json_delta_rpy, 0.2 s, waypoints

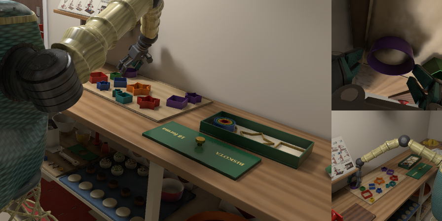R 946 115 41, 7 53 -85, -99 13 0, 104. Base. Camera -546 -835 533, 84 40 -37, 46 -88 9

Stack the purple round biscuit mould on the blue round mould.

{"arm": {"position": {"x": -1.2, "y": 0.2, "z": -3.1}, "rotation": {"roll": -0.1, "pitch": 0.0, "yaw": -0.4}}, "base": {"forward": 0.2, "left": 0.0, "turn_left": 0.0}}
